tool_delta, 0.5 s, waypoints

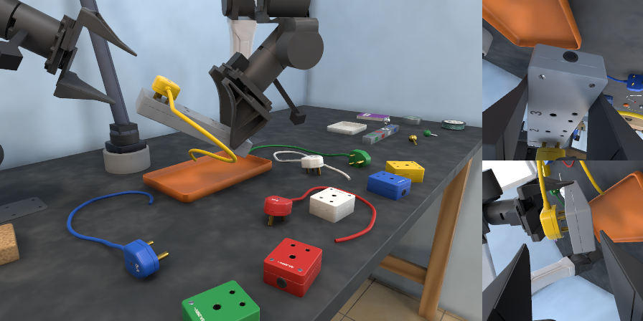R -179 36 493, 83 48 30, -48 87 -6, 75. L -19 149 573, -68 72 -15, 31 10 -94, 62. Camera 259, 0 32 95, 100 0 0

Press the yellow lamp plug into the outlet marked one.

R503504503500498500500 L501500501500500500490
